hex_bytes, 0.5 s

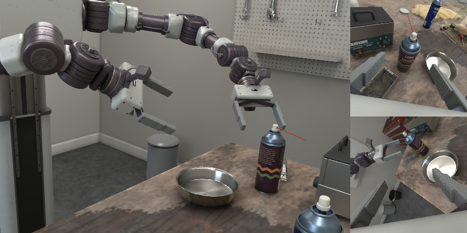R -5 211 783, 79 46 41, 9 57 -82, 104. L 256 271 905, 14 52 -85, -99 0 -16, 104. Camera 428, 2 28 96, 100 -6 0

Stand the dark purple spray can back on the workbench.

8028048038008008000018008067B6800800800005
